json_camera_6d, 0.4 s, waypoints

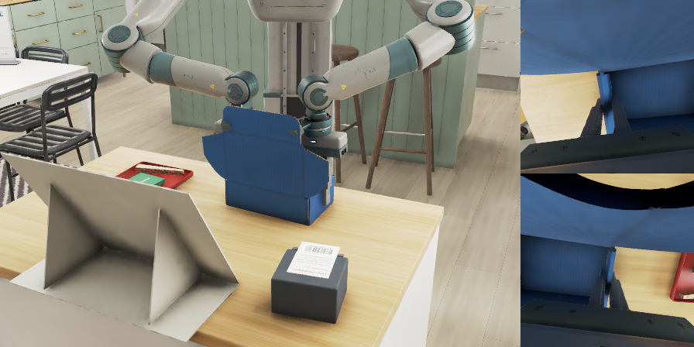R -49 31 1542, -1 91 42, -87 -22 44, 9. L 142 59 1441, 7 93 37, -87 -12 48, 20. Base. Camera 674, -2 -92 -40
{"right": {"position": [-0.049, 0.031, 1.542], "rotation": [-0.491, 0.358, -0.794, -0.871, -0.217, 0.440], "gripper": 0.009}, "left": {"position": [0.142, 0.059, 1.441], "rotation": [-0.491, 0.359, -0.794, -0.868, -0.123, 0.481], "gripper": 0.020}, "base": [0.000, 0.000, 0.000]}

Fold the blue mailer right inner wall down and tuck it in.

{"right": {"position": [-0.051, 0.032, 1.544], "rotation": [-0.491, 0.356, -0.795, -0.870, -0.247, 0.427], "gripper": 0.005}, "left": {"position": [0.131, -0.024, 1.454], "rotation": [-0.459, 0.009, -0.889, -0.873, -0.190, 0.449], "gripper": 0.020}, "base": [0.000, 0.000, 0.000]}
